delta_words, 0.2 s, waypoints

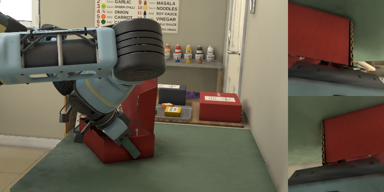R -15 370 1027, 57 77 27, -42 -1 91, 9. L -101 369 1231, 57 78 27, -42 0 91, 32. Base. Camera 1192, 1 20 98, 100 -4 0

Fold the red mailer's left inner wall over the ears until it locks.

R right 3 down 9 tipaway 1 tipright 2 close 2 L left 3 up 10 near 2 tipaway 1 cw 1 tipright 1 open 3 B500500500
